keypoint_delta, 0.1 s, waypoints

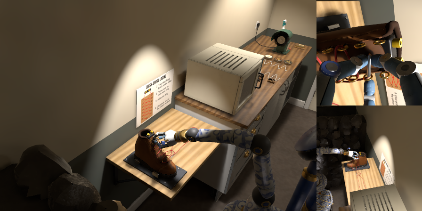R 37 1031 1227, -74 53 42, 3 -60 80, 25, tips 0 -10 147, 9 5 147, -35 20 147. Base. Camera 2038, 3 54 84, 100 -5 0

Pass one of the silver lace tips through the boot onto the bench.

R503497496498490510497508486t500502499i498497498m500500500 B500500500
